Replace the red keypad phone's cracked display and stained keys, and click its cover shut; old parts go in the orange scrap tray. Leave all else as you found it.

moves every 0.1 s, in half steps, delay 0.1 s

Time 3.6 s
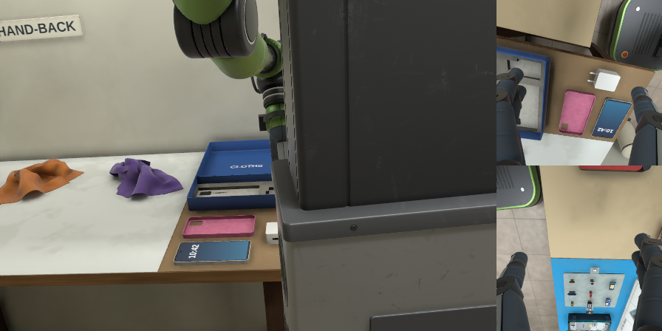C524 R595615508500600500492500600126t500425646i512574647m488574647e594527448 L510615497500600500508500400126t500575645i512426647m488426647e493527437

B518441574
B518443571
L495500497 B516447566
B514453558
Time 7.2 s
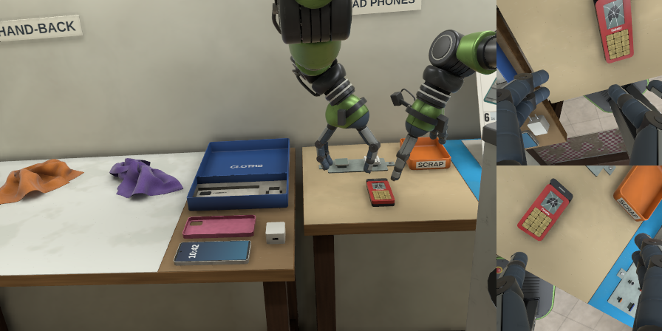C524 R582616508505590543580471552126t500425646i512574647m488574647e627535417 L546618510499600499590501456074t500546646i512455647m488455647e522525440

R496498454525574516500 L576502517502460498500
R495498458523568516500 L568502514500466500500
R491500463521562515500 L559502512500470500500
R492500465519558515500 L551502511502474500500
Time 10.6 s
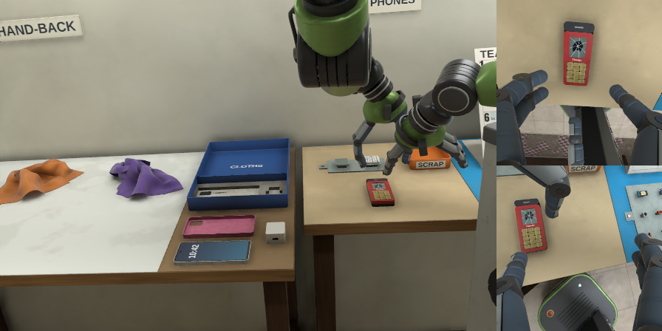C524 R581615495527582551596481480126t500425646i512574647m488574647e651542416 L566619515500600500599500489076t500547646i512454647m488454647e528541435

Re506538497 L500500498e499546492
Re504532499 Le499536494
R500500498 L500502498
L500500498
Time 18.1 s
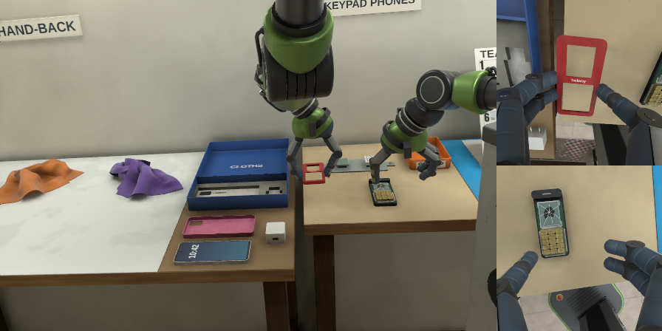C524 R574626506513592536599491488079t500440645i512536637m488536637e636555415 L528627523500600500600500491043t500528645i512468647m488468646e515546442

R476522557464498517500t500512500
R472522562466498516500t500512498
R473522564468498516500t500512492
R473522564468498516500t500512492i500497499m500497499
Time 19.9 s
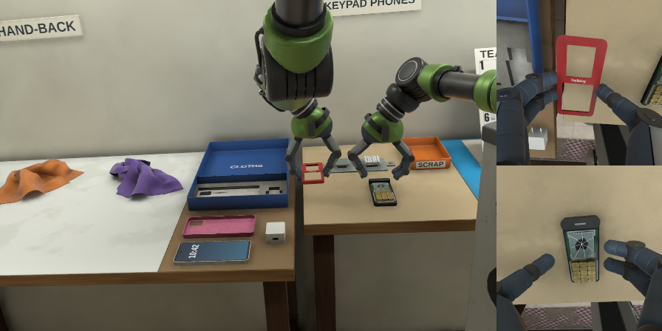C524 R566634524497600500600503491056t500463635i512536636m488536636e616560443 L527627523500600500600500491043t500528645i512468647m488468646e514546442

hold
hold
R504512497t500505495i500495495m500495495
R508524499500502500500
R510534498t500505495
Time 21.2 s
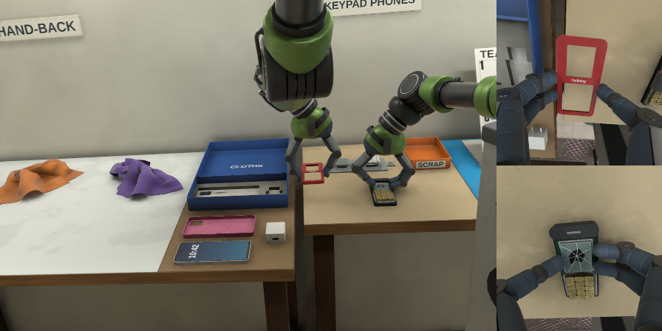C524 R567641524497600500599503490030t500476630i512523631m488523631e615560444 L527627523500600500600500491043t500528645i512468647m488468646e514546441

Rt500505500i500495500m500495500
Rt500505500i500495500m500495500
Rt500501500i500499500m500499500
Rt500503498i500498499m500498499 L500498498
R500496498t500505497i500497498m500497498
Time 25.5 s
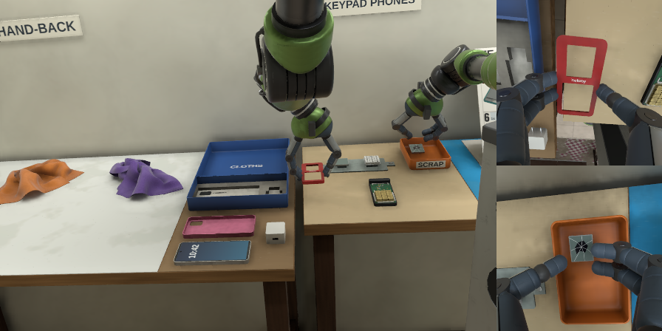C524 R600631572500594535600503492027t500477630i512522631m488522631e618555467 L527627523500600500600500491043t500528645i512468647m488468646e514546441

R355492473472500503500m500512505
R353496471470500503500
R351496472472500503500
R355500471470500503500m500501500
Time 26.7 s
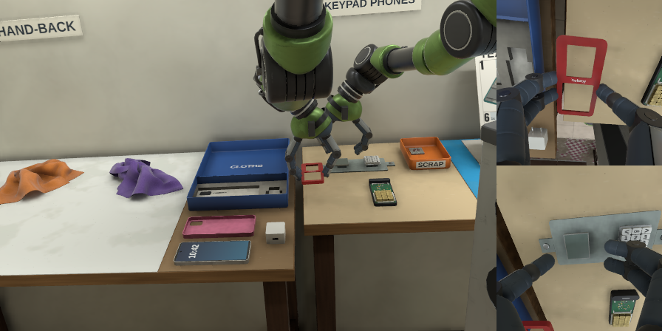C524 R551633562497600500600503491056t500463635i512536636m488536636e600546485 L527627523500600500600500491043t500528645i512468647m488468646e514546441

hold
R500500498t500504495i500496495m500496495
R498510498t500505495i500495495m500495495
R498522500t500505495i500495495
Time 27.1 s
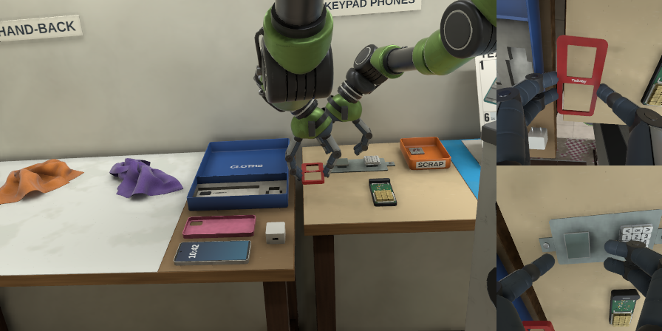C524 R551633562497600500600503491055t500463634i512535635m488535635e599546485 L527627523500600500600500491043t500529645i512469646m488469646e514546441

R498532500t500504498i500496498m500496498
R500534498t500504499i500496499m500496499
R502530498t500505500i500495500m500495500e492488524
R502520498t500505500i500495500m500495500e493490518
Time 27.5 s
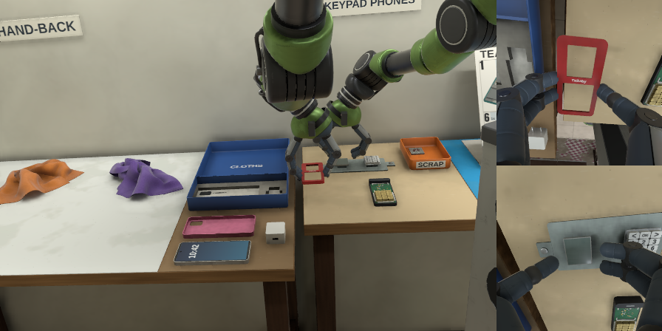C524 R550637562497600500600503491043t500469630i512530631m488529631e598544488 L527627523500600500600500491043t500529645i512469646m488469646e514546441

R501512496t500505500i500495500m500495500
Rt500505500i500495500m500495500
Rt500505500i500495500m500495500
Rt500505500i500495500m500495500
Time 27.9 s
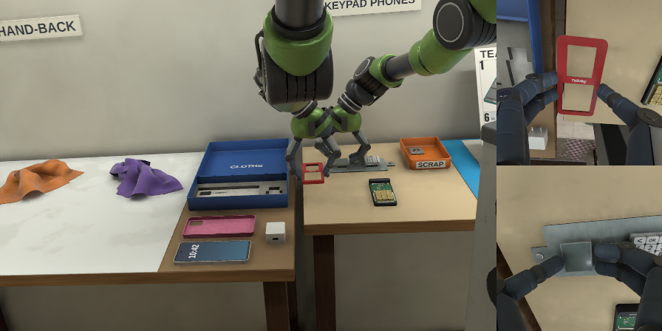C524 R551640562497600500600503491030t500476629i512523631m488523631e598543490 L527627523500600500600500491043t500529645i512469646m488469646e515547441

Rt500505500i500495500m500495500
Rt500505500i500495500m500495500
Rt500501500i500499500m500499500
Rt500502498i500498498m500498498
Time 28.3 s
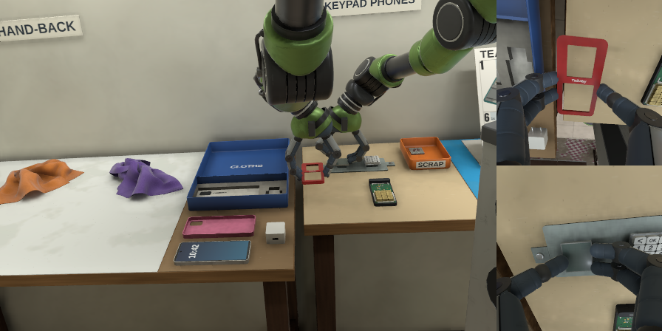C524 R550640562497600500600503491023t500480630i512520631m488520632e598543490 L527627523500600500600500491043t500529645i512469646m488469646e515547441

R500498498t500505497i500497498m500496498
R500494498
R499486496
R505468485
R512454467
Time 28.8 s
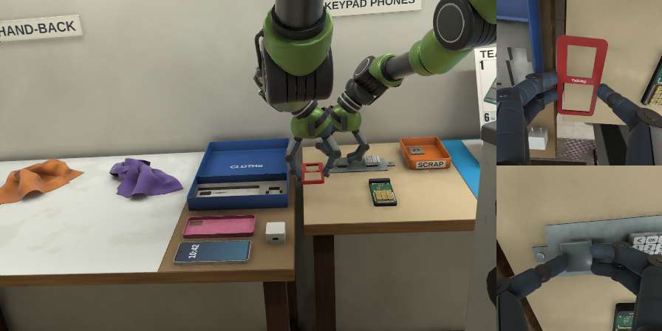C524 R550639562497600500600503491023t500480629i512520631m488520631e598543489 L527627523500600500600500491043t500529645i512469646m488469646e514547441

R528458430
R544472395
R556486368
R560494357500502500500
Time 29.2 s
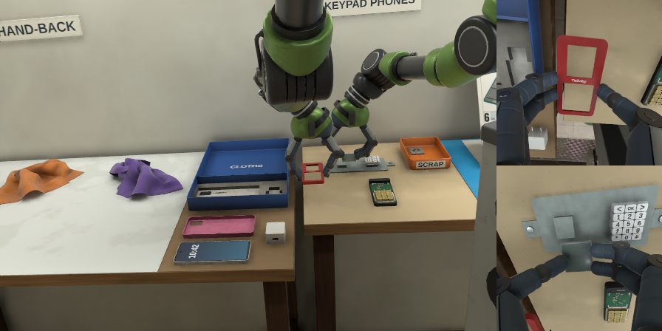C524 R556634550497600501600503491023t500480629i512520631m488520631e605554470 L527627523500600500600500491043t500529645i512469646m488469646e515547441

R559504362
R552514371
R542524395
R533530421
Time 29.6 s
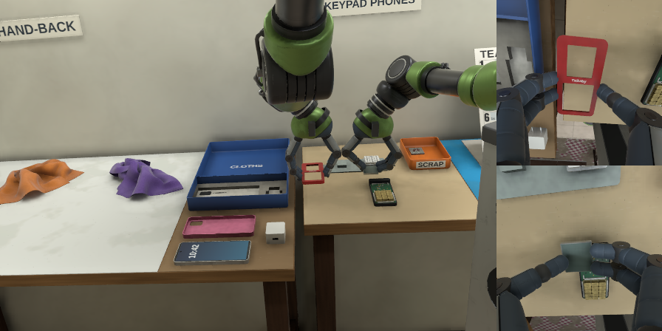C524 R564635532497600501599503490023t500480629i512520631m488520631e612559453 L527627523500600500600500491043t500529645i512469646m488469646e514547441

R520524452
hold
R504506487
hold
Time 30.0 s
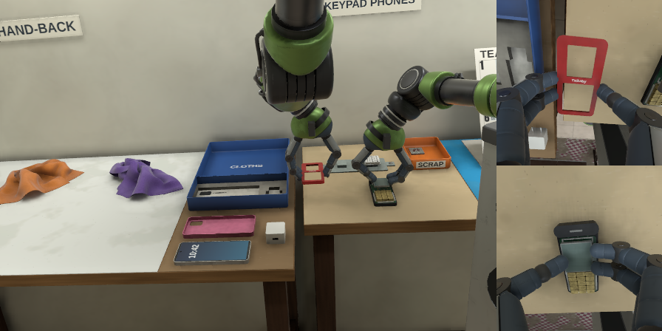C524 R567638524497600501599503490023t500480629i512520631m488520631e616560444 L527627523500600500600500491043t500529645i512469646m488469646e514547441

hold
hold
R500502498
R500508498
R500510498
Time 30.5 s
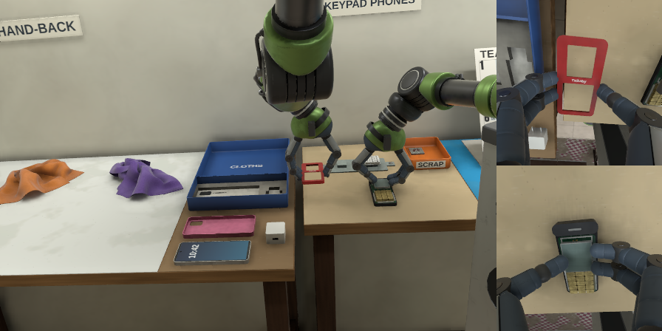C524 R567639524497600500599503490023t500480629i512520631m488520631e616560444 L527627523500600500600500491043t500529645i512469646m488469646e514547441

R500510498
R500508498
R500508498
hold
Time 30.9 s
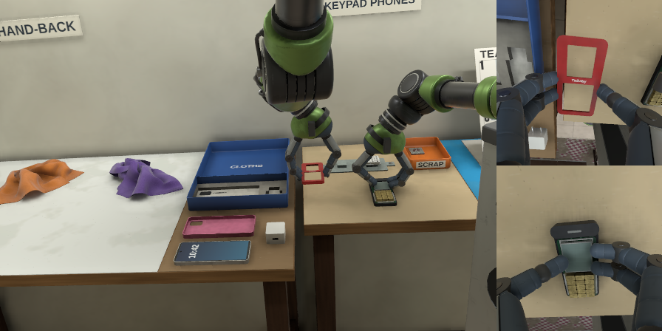C524 R567641524497600500599503490023t500480629i512520631m488520631e616560444 L527627523500600500600500491043t500529645i512469646m488469646e514547441

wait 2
Rt500503499m500497499
R500498498t500501500i500499500m500499500
R500494498t500499500i500501500m500501500
R500486498t500498500i500503500m500502500
R499470492t500496500i500504500m500504500
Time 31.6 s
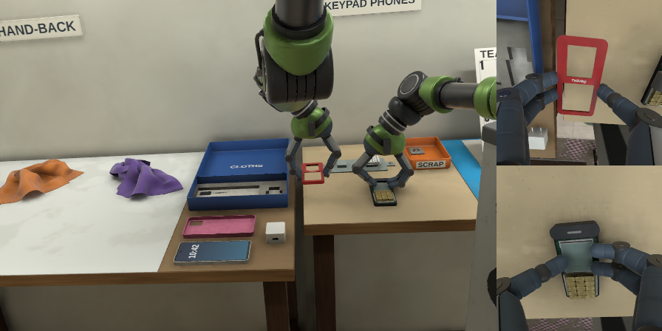C524 R567641524497600500599503490023t500479630i512520631m488520631e616560444 L527627523500600500600500491043t500529645i512469646m488469646e514547441

R499456484t500489500i500510500m500511500
R496458466t500485505i500514505m500515505
R494470446
R495486438m500507504
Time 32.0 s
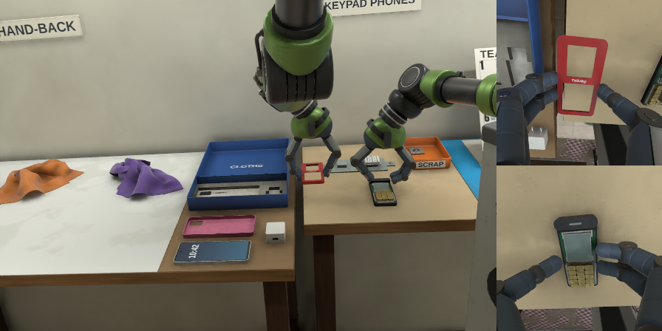C524 R567636522497600501599503490042t500470631i512528632m488529632e617560441 L527627523500600500600500491043t500529645i512469646m488469646e514547441

R493494440
R494496456
R497498474
hold
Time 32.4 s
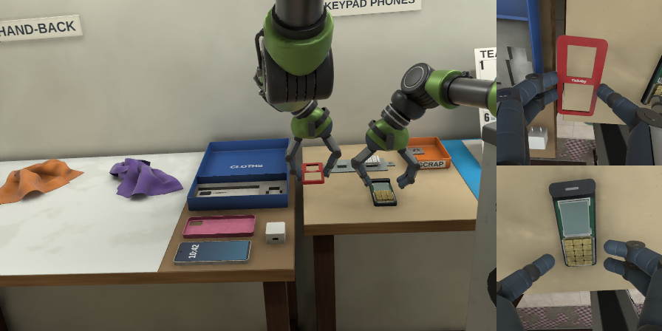C524 R566634513497600501599503490055t500463634i512536636m488536636e620560433 L527627523500600500600500491043t500529645i512469646m488469646e514547441

hold
hold
R500510498t500504495i500496495m500496495
R500522498t500505495i500495495m500495495
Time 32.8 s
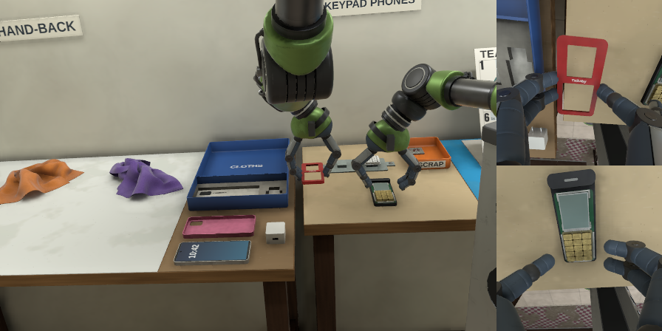C524 R566634512497600500599503490055t500463634i512535636m488536636e620560433 L527627523500600500600500491043t500529645i512469646m488469646e514547441

R500530498t500505496
R500532498t500505498i500496498m500496498
R500526498i500497499m500497499
R500520498t500505500i500495500m500495500
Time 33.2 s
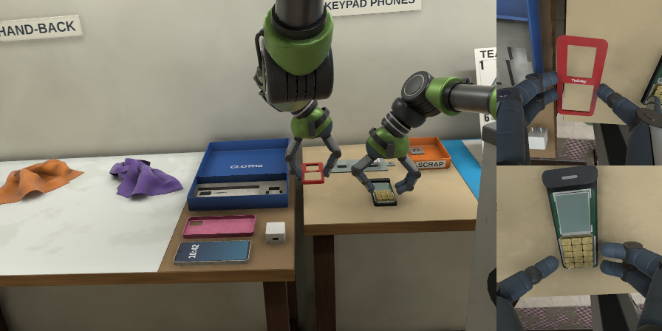C524 R566639512497600500599503490043t500469630i512530631m488530631e620560434 L527627523500600500600500491043t500529645i512469646m488469646e514547441

Rt500505500i500495500m500495500
Rt500505500i500495500m500495500
Rt500505500i500495500m500495500
Rt500505500i500495500m500495500
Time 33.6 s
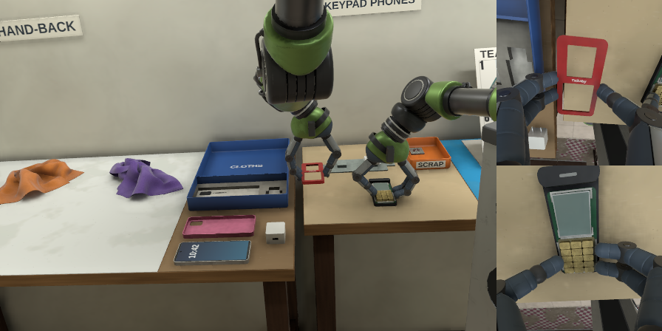C524 R566641512497600500599503490031t500476629i512524631m488524631e620560435 L527627523500600500600500491043t500529645i512469646m488469646e514547441

Rt500505500i500495500m500495500
Rt500502500i500495500m500495500
Ri500499500m500499500
Rt500502499i500498499m500498499
Rt500505498i500497498m500497498
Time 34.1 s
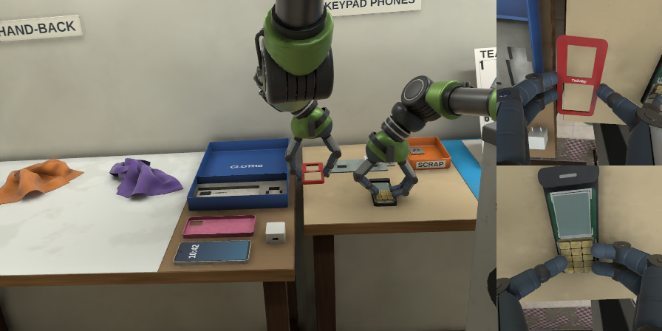C524 R566640512497600501599503490025t500479629i512521631m488521631e620560435 L527627523500600500600500491043t500529645i512469646m488469646e514547441

R500496498
R500488498
R502468500
R507448505502500500500
R525442528508500501500
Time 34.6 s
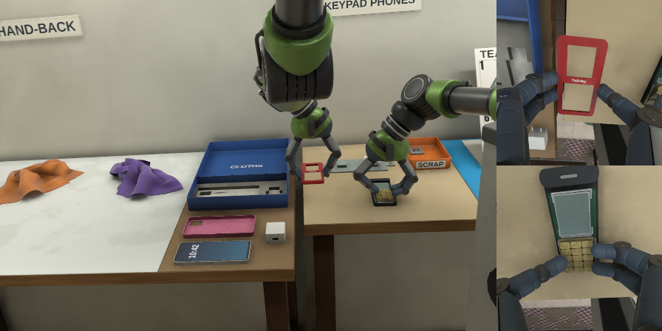C524 R566638512497600501599503490025t500479629i512521631m488521631e620560434 L527627523500600500600500491043t500529645i512469646m488469646e514547441

R544446555514500500500
R565464582520500498500
R577480600522500498500
R586492609526500495500
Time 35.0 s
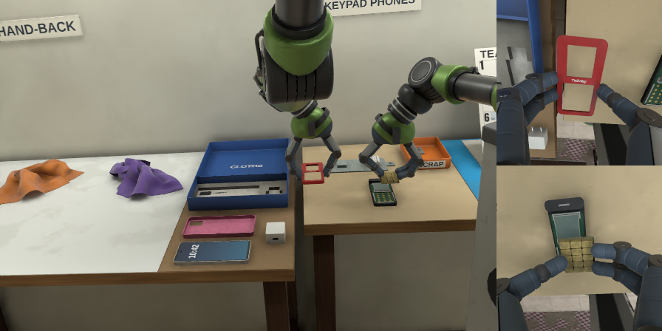C524 R572631521497600508599504490025t500479629i512521631m488521631e619560435 L527627523500600500600500491043t500529645i512469646m488469646e514547441

R589498612526500495500
R591498612528500495500
R591500612528500495500
R589500610528500497500
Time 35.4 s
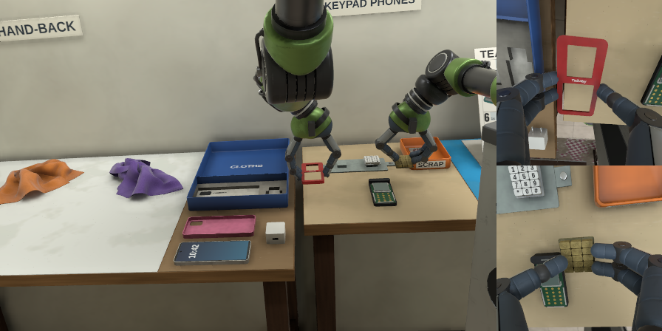C524 R586630539498598521600504491025t500479629i512521631m488521631e617560442 L527627523500600500600500491043t500529645i512469646m488469646e514547441

R586500609528500497500
R575500592524500496500
R560498573518500497500
R536498544512500498500
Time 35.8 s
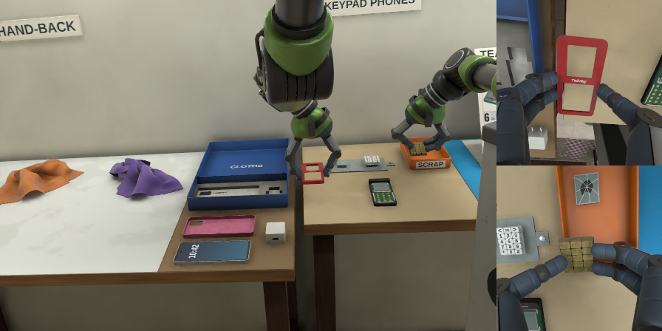C524 R597631554499594533600504492025t500479629i512521631m488521631e617560450 L527627523500600500600500491043t500529645i512469646m488469646e514547441

hold
R507498507
hold
hold
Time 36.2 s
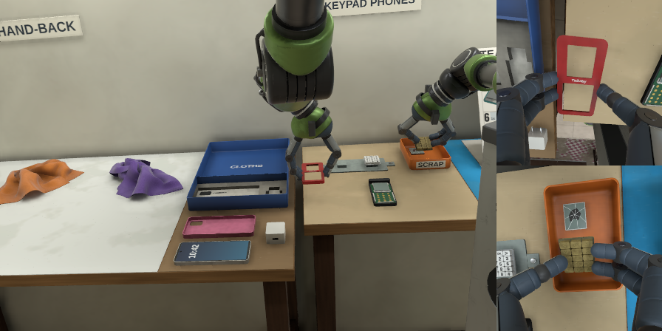C524 R602631560500593537600504492025t500479629i512521631m488521631e618559453 L527627523500600500600500491043t500529645i512469646m488469646e514547441

R500498498
R500500498
R498510498
R498522498
R500530498
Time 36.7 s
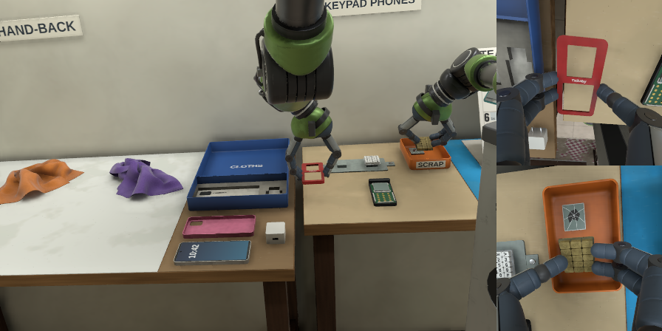C524 R602632560500593538600504492025t500479629i512521631m488521631e618559454 L527627523500600500600500491043t500529645i512469646m488469646e514547441

R500534498
R500530498
R500522498
R500512498
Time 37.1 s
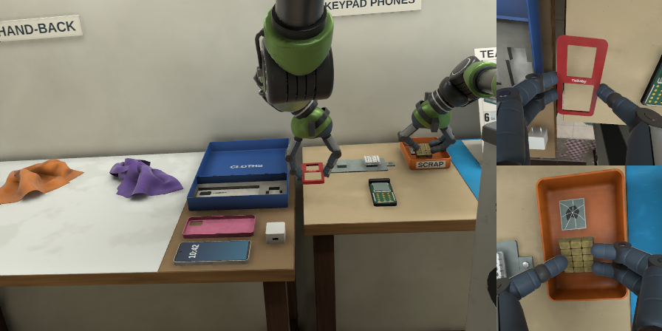C524 R602637560500593537600504492025t500479629i512521631m488521631e618559455 L527627523500600500600500491043t500529645i512469646m488469646e514547441

hold
hold
R500500498
hold
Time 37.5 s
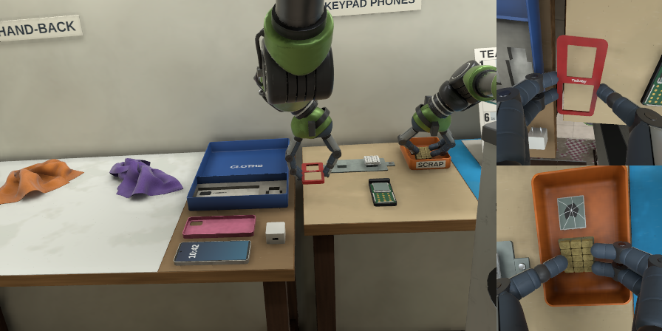C524 R602638560500593538600504492025t500479629i512521631m488521631e618559456 L527627523500600500600500491043t500529645i512469646m488469646e514547441

hold
R500488498t500504498i500497499m500498499
R498474498t500501500i500499500m500499500
R486456499496500499500t500499500i500501500m500501500
R467444498490500500500t500498500i500502500m500502500
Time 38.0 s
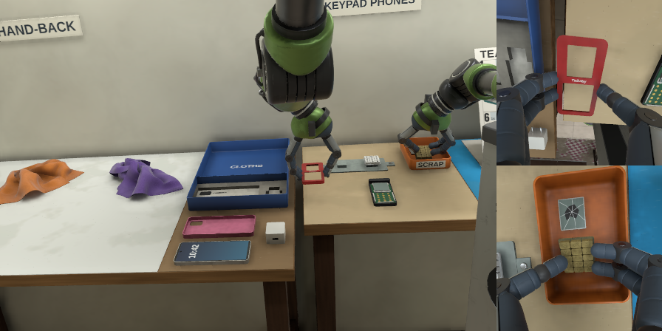C524 R602636560500593537600504492025t500479629i512521631m488521631e618559455 L527627523500600500600500491043t500529645i512469646m488469646e514547441

R429452500476500502500t500496500i500504500m500504500 Lt500466487i500533487
R391470501464500504500t500490500i500510500m500510500
R365486504454502504500t500486505i500514505m500514505
R356498503452502504500i500511505
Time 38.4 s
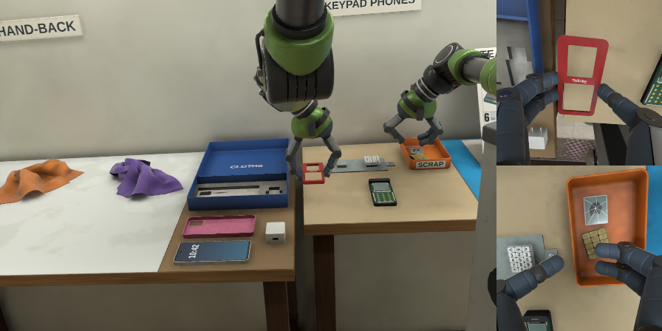C524 R591630560499597526600504491037t500472630i512527631m488527631e616558459 L527627523500600500600500491043t500530645i512469646m488469646e514547441

R374508502458502503500m500507504
R401516501466502504500
R438514497
hold
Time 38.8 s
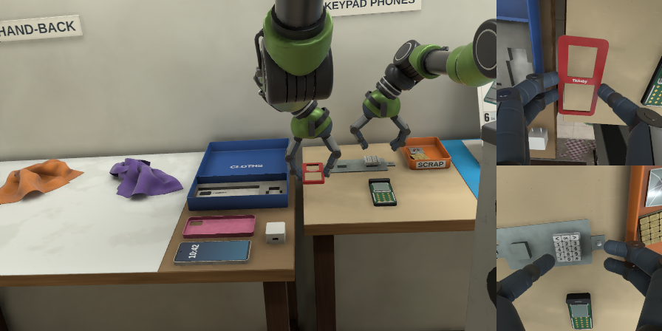C524 R571632561498600502599503489055t500463634i512535636m488536636e609552476 L527627523500600500600500491043t500530645i512470646m488470646e514547441

R487502496
hold
hold
hold
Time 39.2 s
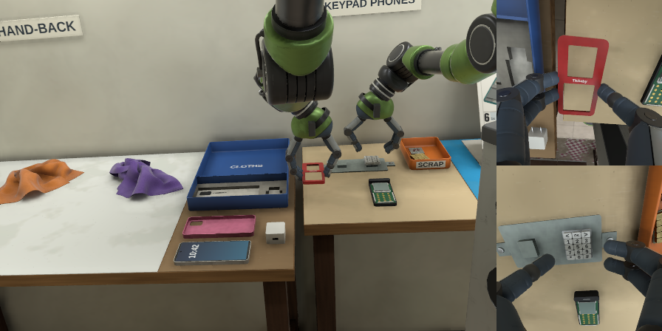C524 R570633560497600501599503489055t500463634i512535636m488536636e608552477 L527627523500600500600500491043t500530645i512470646m488470646e515547441

R500510500t500504495i500496495m500496495
R500522498t500505495m500495495
R500532498498500500500t500505496i500496496m500495496
R499534496t500504498i500496498m500496498
R500530498t500504499i500496499m500496499
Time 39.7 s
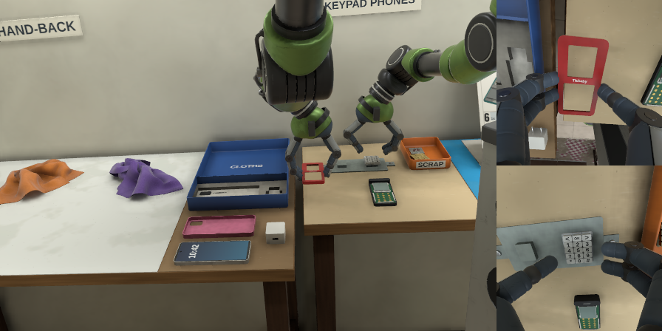C524 R570636561497600500599503489046t500468630i512531631m488531631e608550480 L527627523500600500600500491043t500530645i512470646m488470646e514547441

R500522498t500505500i500495500m500495500
Rt500505500i500495500m500495500
Rt500505500i500495500m500495500
Rt500505500i500495500m500495500
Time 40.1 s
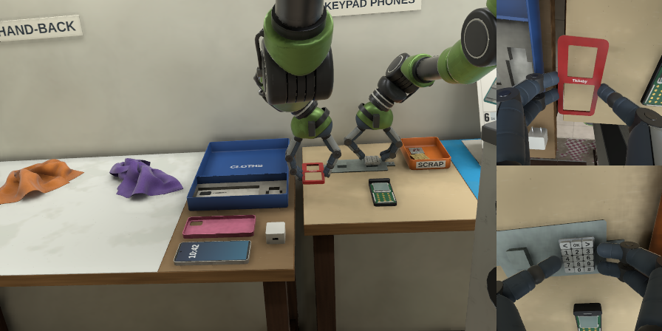C524 R570640561497600500599503489035t500474629i512526631m488526631e607550481 L527627523500600500600500491043t500530645i512470646m488470646e514547441

Rt500505500i500495500m500495500
Rt500505500i500495500m500495500
Rt500502500i500495500m500495500
Ri500499500m500499500
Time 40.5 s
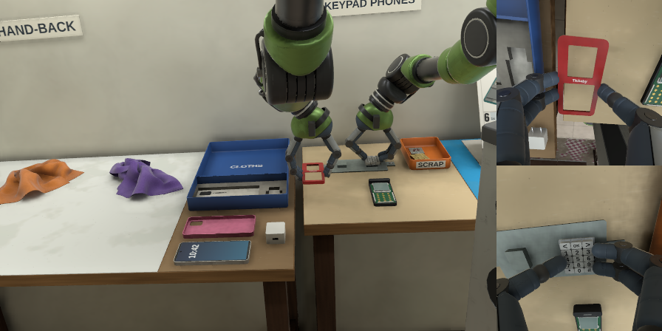C524 R570640561497600500599503489025t500479629i512521631m488521631e607550481 L527627523500600500600500491043t500530645i512470646m488470646e514547441

Rt500503498i500498498m500498498
hold
R500496498t500505498i500497499m500497499 Lt500464485i500531488m500531489
R499488496
R500470486
R497456470m500496498
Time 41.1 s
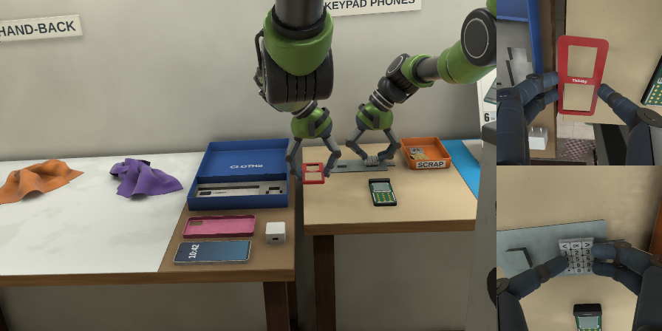C524 R570639561497600500599503489025t500479629i512521631m488521631e608550480 L527627523500600500600500491043t500530645i512470646m488469646e514547441

R495458436
R492472400
R489486372
R489494360
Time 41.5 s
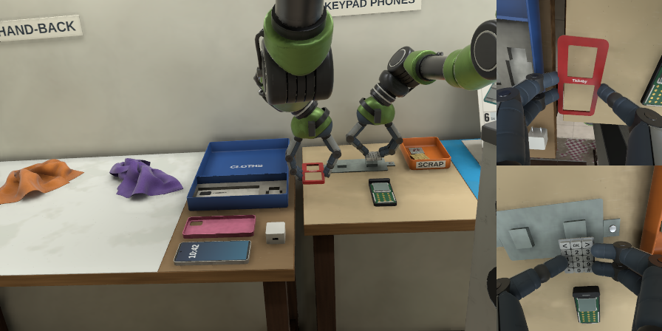C524 R569634553497600500599503489025t500479629i512521631m488521631e609554470 L527627523500600500600500491043t500530645i512470646m488469646e514547441

R488496356500498500500
R488500356
R490506364
R490514376
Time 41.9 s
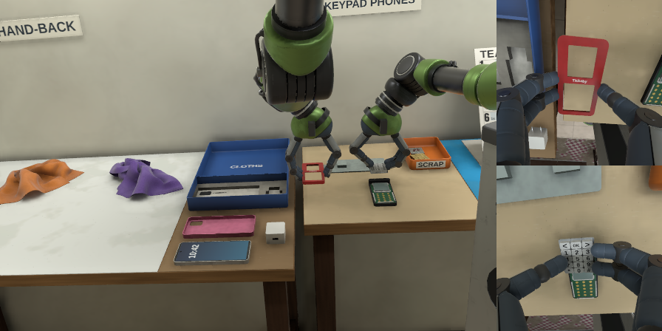C524 R567634529497600500599503490025t500479629i512521631m488521631e615560445 L527627523500600500600500491043t500530645i512470646m488469646e514547441

R492522400
R495526424
R496520452
R497512474
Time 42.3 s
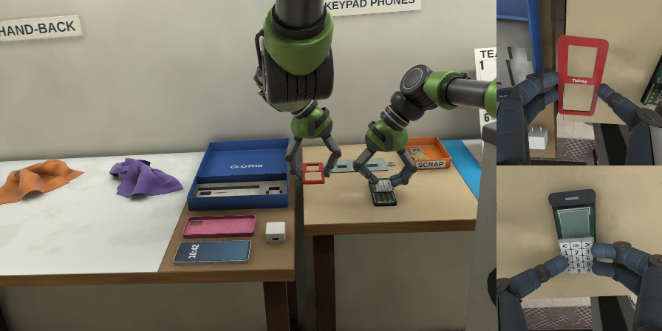C524 R566637514497600500599503490025t500479629i512521631m488521631e619560435 L527627523500600500600500491043t500530645i512470646m488469646e514547441

hold
hold
hold
hold
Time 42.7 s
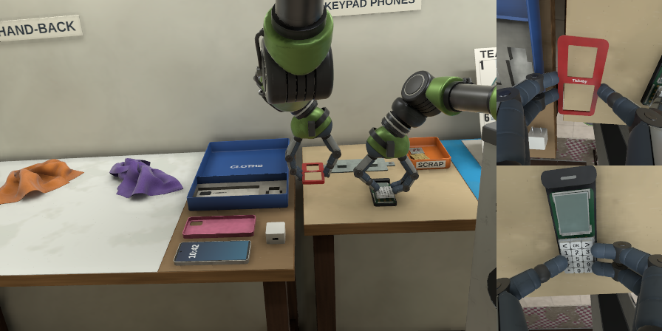C524 R566638512497600500599503490025t500479629i512521631m488521631e620560434 L527627523500600500600500491043t500530645i512470646m488469646e514547441

R500504498
R500508498
R500510498500498500500
R500510498
R500510498
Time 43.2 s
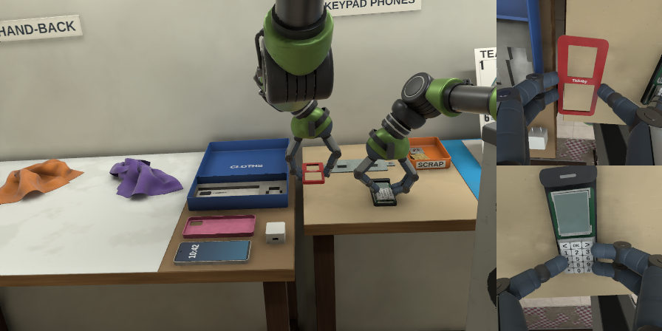C524 R566639512497600500599503490025t500479629i512521631m488521631e620560434 L527627523500600500600500491043t500530645i512470646m488469646e514547441

R500508500
hold
R500502498
hold
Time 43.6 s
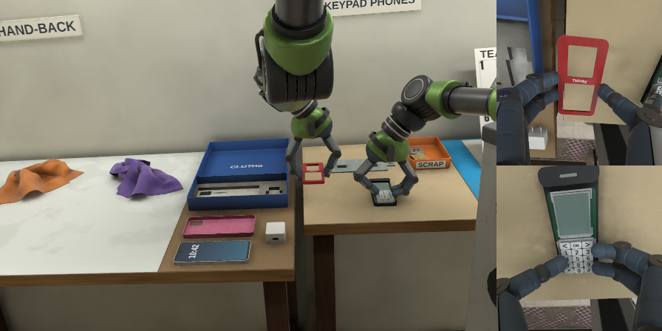C524 R566640512497600500600503491025t500479629i512521631m488521631e619560435 L527627523500600500600500491043t500530645i512470646m488469646e514547441

hold
Rt500502499i500498499m500498499
R500500498t500500501i500499500m500499500
R500494498t500498500i500502500m500502500
R500486498t500497500i500503500m500503500
